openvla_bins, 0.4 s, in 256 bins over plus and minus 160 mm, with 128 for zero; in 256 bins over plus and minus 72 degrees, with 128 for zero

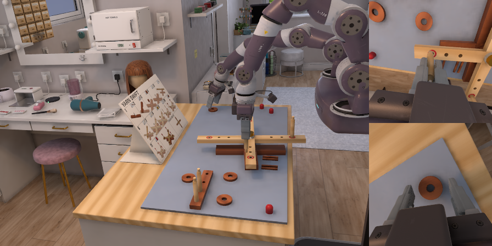R 154 -108 1862, -22 78 58, 58 -38 72, 66. L 215 40 1198, 7 92 39, 27 -40 88, 14. Base. Camera 703, -8 -91 -40

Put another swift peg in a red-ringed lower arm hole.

128 128 128 128 128 128 178 139 124 130 128 128 128 0 128 128 128
